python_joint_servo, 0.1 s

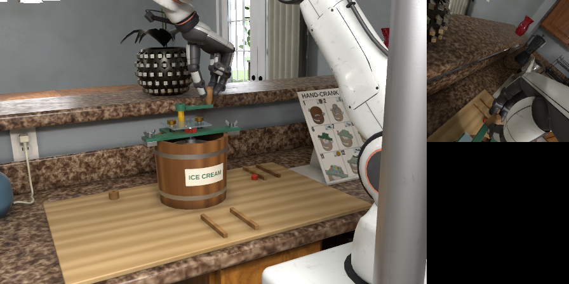R joints -13 28 65 -70 102 60, 723 16 294, 3 -2 -100, 26 -97 2, 14, tips 22 49 176, 34 86 178, 9 83 178, -14 61 79, -31 60 72. Torso joints 572. Base. Camera -346 516 430, 88 -42 -24, -44 -90 -3
arm.servo_j([-0.233, 0.495, 1.142, -1.225, 1.782, 1.051])
arm.gripper.move(0.014)
arm.move_thumb(0.022, 0.049, 0.176)
arm.move_index(0.034, 0.086, 0.178)
arm.move_middle(0.009, 0.083, 0.178)
arm.move_ring(-0.014, 0.061, 0.079)
arm.move_little(-0.031, 0.060, 0.072)
torso.move(0.572)
base.move(0.000, 0.000, 0.000)

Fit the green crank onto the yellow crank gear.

arm.servo_j([-0.232, 0.494, 1.150, -1.221, 1.774, 1.059])
arm.gripper.move(0.000)
arm.move_thumb(0.024, 0.072, 0.168)
arm.move_index(0.032, 0.072, 0.174)
arm.move_middle(0.008, 0.073, 0.173)
arm.move_ring(-0.014, 0.062, 0.079)
